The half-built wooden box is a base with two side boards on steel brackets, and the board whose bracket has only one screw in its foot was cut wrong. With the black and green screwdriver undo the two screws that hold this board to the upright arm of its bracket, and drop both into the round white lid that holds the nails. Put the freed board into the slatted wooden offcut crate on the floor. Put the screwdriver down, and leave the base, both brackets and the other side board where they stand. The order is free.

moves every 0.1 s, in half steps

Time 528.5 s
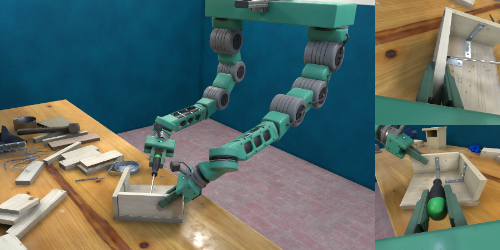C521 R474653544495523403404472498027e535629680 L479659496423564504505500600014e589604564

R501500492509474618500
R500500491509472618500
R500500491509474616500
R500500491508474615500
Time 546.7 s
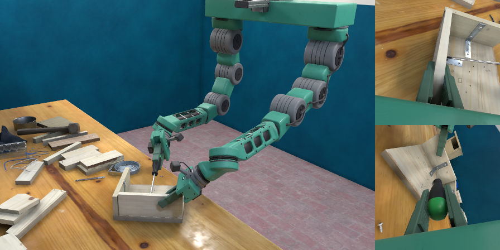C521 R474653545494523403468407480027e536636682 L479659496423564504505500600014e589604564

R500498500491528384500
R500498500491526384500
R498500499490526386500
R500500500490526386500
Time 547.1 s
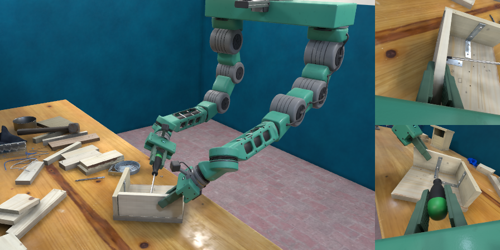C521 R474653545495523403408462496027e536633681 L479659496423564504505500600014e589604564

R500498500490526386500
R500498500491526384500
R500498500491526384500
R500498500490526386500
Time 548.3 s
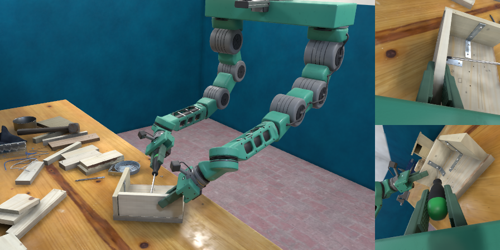C521 R474653545496523403423561518027e535629681 L479659496423564504505500600014e589604564

R500498491507474617500
R500498491506474619500
R501500492506474619500
R500498491507474617500
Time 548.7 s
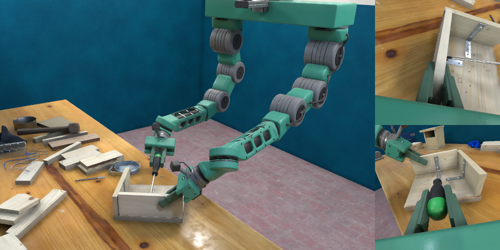C521 R474653545495523403402483501027e535632681 L479659496423564504505500600014e589604564

R500498491509474618500
R500498491509474618500
R500500491507474617500
R500500491507474617500
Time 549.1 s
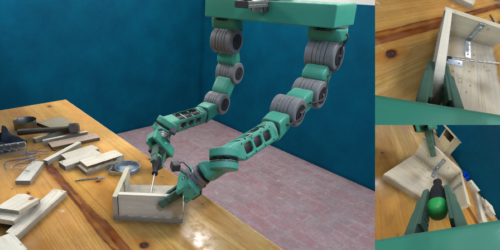C521 R474653545495523403448416483027e536635682 L479659496423564504505500600014e589604564

R500500491507474617500
R500500491508474620500
R500500491509474618500
R500498491507474617500
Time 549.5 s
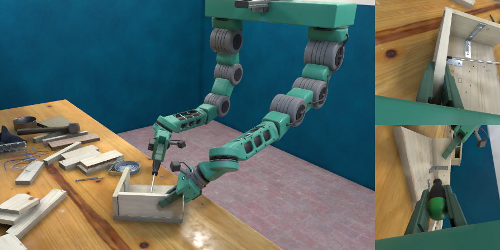C521 R474653546494523403530408477027e536638682 L479659496423564504505500600014e589604564

R500500491507474617500
R500500491507474617500
R500500491508474620500
R500498491507474617500
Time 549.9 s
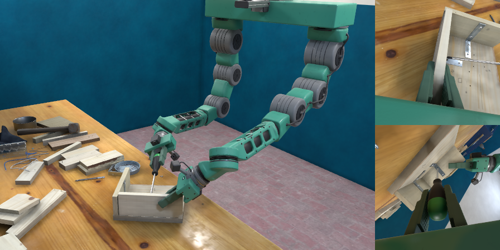C521 R474653546495522403592462487027e536640682 L479659496423564504505500600014e589604564

R500498491507474617500
R500498491507474617500
R500498491507474617500
R500498491506474619500
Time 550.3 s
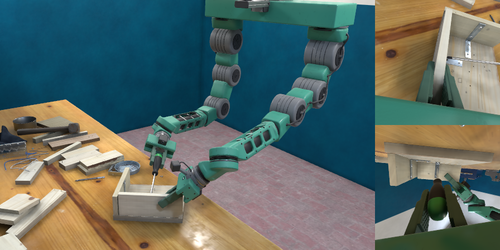C521 R474653546495522403591542505027e536641682 L479659496423564504505500600014e589604564

R500500491506474619500
R500498491507474617500
R500498491507474617500
R500498491506474619500
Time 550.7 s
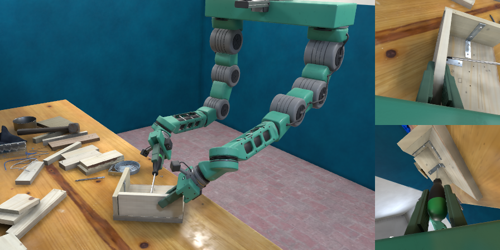C521 R474653546496522403528594520027e535642681 L479659496423564504505500600014e589604564

R500500491506476610500
R500498491503484571500
hold
hold
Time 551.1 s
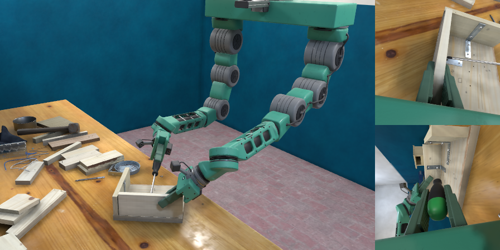C521 R474653546496522403475594523027e535642681 L479659496423564504505500600014e589604564

R500498491498500504500
hold
R500498491499500502500
hold
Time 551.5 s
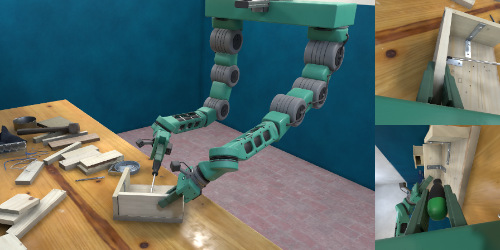C521 R474653546496522403475594523027e535642681 L479659496423564504505500600014e589604564

hold
hold
R500500496 L499500506
R502498501 L499500502502502501500
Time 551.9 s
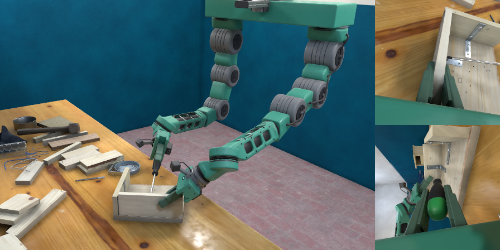C521 R474653546496523403475594523027e535642681 L479659496423564504505500600014e589604564

R502498505
R500498509498502495500
R500500511495510456500 L500500500500500500500
R500502509494518416500
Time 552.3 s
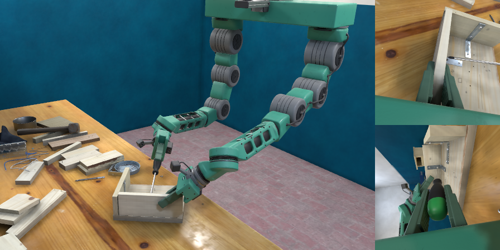C521 R474653547496522403487597522027e536642683 L479659496423564504505500600014e589604564

R501500507493524394500
R500500504491526388500
R501498503490524390500 L499502502
R501500503490524390500 L501504503
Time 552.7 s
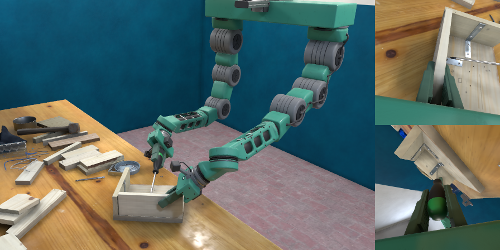C521 R475653548495521402562577514027e537642684 L479659496423564504505500600014e589604564

R499498502492524391500
R501498503491524388500 L501506503
R501496503490524390500 L503508503
R501498503489524388500 L503510503
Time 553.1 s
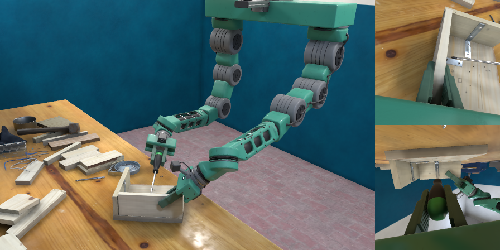C521 R475652548494520402600509496027e537641684 L479659496423564504505500600014e589604564

R499496502488522389500
R501496503489522388500 L505512504
R502496501488522389500
R502496501488522389500
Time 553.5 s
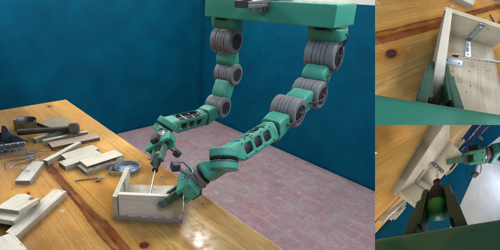C521 R474651548494519402574434483027e538640684 L479659496423564504505500600014e589604564

R502498501488520389500
R499494502487520387500
R501496503489520388500
R502496501488518389500
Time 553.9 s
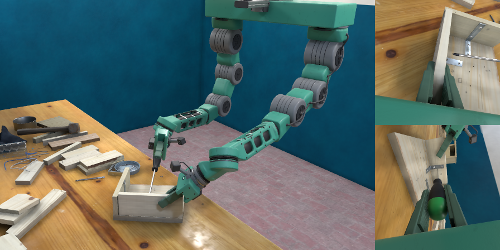C521 R474651548494517402501401483027e538638685 L479659496423564504505500600014e589604564

R502496501488516389500
R500496500489516388500
R500496500489516388500
R502498501489516388500
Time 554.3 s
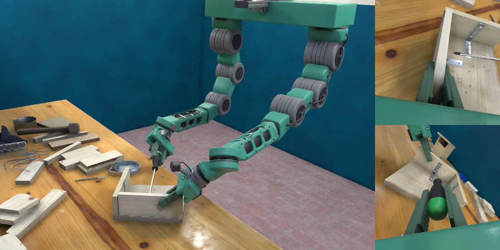C521 R474650548495515401427432493027e537636684 L479659496423564504505500600014e589604564

R502498501489516388500
R502498501489516388500
R502498501491516388500
R501498498491514388500
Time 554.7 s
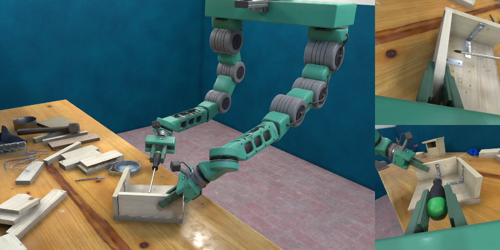C521 R474649548495513401400506506027e537634684 L479659496423564504505500600014e589604564

R501500498489514388500
R500500500490512395500
R502500501495508432500
R502500501
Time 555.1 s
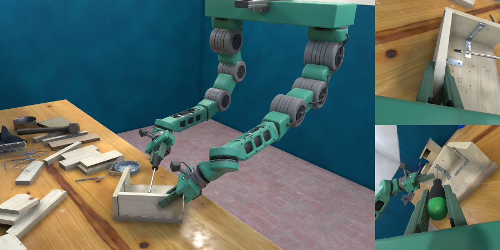C521 R474649548496512401428568511027e537631683 L479659496423564504505500600014e589604564

R502502501500500496500
hold
R501498503
hold
